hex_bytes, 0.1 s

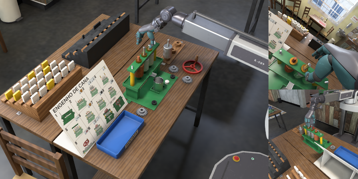R 51 1024 1383, -5 99 -9, -87 0 50, 60, tips 15 10 122, 21 86 123, 4 85 123, -13 86 120, -28 86 105. Base. Camera 1324, 0 70 71, 100 0 0

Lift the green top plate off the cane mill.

7F88018398008008005B6800800800800800800800800800800800800800800800800800800
